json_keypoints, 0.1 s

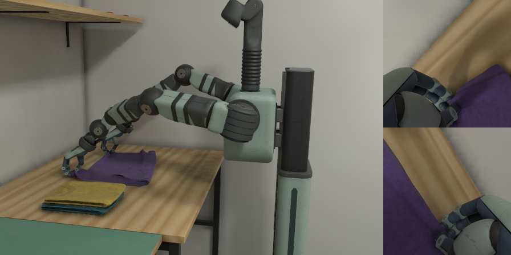R 672 -256 11, 2 0 -100, 97 22 2, 0, tips 14 39 99, 18 51 103, 3 51 103, -10 52 102. L 690 49 12, 2 0 -100, -98 -22 -2, 0, tips 14 -40 99, 17 -51 104, 4 -50 103, -11 -51 102. Base. Camera -21 1416 497, 19 -96 -20, -98 -20 2
{"right": {"points": [669.3, -256.5, 130.8, 661.8, -258.7, 10.7, 681.3, -254.2, 11.0], "thumb": [14.4, 39.2, 99.1], "index": [17.7, 51.1, 103.3], "middle": [3.2, 51.1, 103.0], "ring": [-10.5, 52.0, 102.2]}, "left": {"points": [687.7, 49.7, 131.6, 680.4, 47.1, 11.4, 699.9, 51.5, 11.8], "thumb": [13.7, -40.2, 98.7], "index": [17.0, -50.9, 103.5], "middle": [3.5, -50.0, 102.9], "ring": [-10.5, -51.1, 102.3]}, "base": [0.0, 0.0, 0.000]}

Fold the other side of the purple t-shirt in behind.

{"right": {"points": [667.3, -257.2, 126.9, 659.1, -259.5, 6.8, 678.6, -255.0, 7.0], "thumb": [15.4, 52.2, 93.1], "index": [16.7, 38.1, 99.3], "middle": [4.2, 46.1, 102.0], "ring": [-10.4, 49.0, 102.2]}, "left": {"points": [685.1, 48.8, 127.8, 676.6, 46.3, 7.7, 696.2, 50.6, 8.0], "thumb": [15.7, -51.2, 93.7], "index": [17.0, -36.9, 99.5], "middle": [3.5, -45.0, 101.9], "ring": [-10.5, -47.1, 102.3]}}
